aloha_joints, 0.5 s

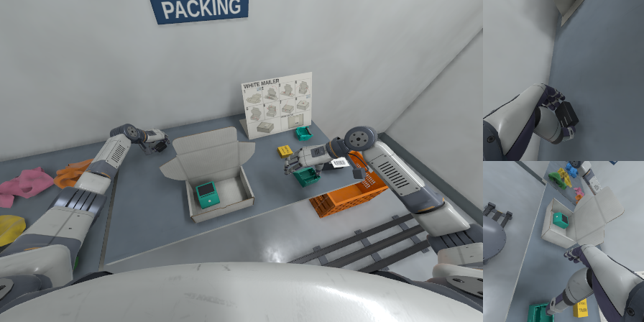R joints 24 52 -25 109 86 -78 -56, 462 -235 964, 10 0 -100, 7 100 1, 96, tips 15 -12 123, 21 106 124, 4 107 125, -12 107 122, -28 105 102. L joints 42 36 -28 50 63 -48 -57, 698 426 853, 19 24 -95, -78 62 0, 55, tips 16 -16 124, 21 -94 127, 3 -78 126, -13 -82 122, -27 -84 109. Torso joints 782. Base. Head 0 53. Camera 124 0 1485, 60 0 -80, 0 -100 0
[0.740, 0.620, -0.486, 0.869, 1.092, -0.840, -0.999, 0.57, 0.016, -0.016, 0.124, 0.021, -0.094, 0.127, 0.003, -0.078, 0.126, -0.013, -0.082, 0.122, -0.027, -0.084, 0.109, 0.420, 0.912, -0.443, 1.902, 1.499, -1.354, -0.982, 1.00, 0.015, -0.012, 0.123, 0.021, 0.106, 0.124, 0.004, 0.107, 0.125, -0.012, 0.107, 0.122, -0.028, 0.105, 0.102, 0.782, 0.000, 0.000, 0.000, -0.003, 0.924]

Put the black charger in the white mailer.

[0.709, 0.691, -0.508, 1.147, 0.997, -0.966, -0.775, 0.38, 0.015, -0.032, 0.122, 0.021, -0.089, 0.127, 0.005, -0.066, 0.123, -0.013, -0.080, 0.122, -0.028, -0.083, 0.109, 0.419, 0.912, -0.442, 1.902, 1.499, -1.354, -0.983, 1.00, 0.015, -0.012, 0.123, 0.021, 0.106, 0.124, 0.004, 0.107, 0.125, -0.012, 0.107, 0.122, -0.028, 0.105, 0.102, 0.782, 0.000, 0.000, 0.000, -0.005, 0.924]
